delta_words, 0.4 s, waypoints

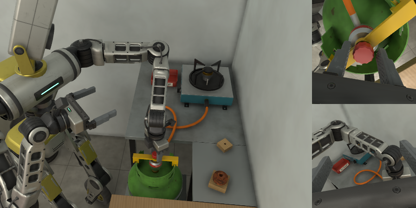R -162 587 637, 77 7 64, 63 10 -77, 110. L 10 937 699, 0 100 -1, 49 0 -87, 42. Base. Camera 1017, 1 68 73, 100 -1 0

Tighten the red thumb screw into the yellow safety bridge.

R right 0 L away 1 cw 7 close 16 B500500500
